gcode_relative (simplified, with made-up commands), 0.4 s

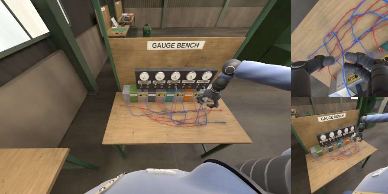R 571 -586 235, 8 -9 -99, 78 63 1, 23, tips 0 -23 158, 15 22 160, -15 22 160. Base. Camera 133 -21 882, 67 -9 -73, -14 -99 -1

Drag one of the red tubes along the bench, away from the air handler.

G91 G1 X-41.1 Y36.9 Z-81.3 A1.9 B1.5 C-22.3 S22.5
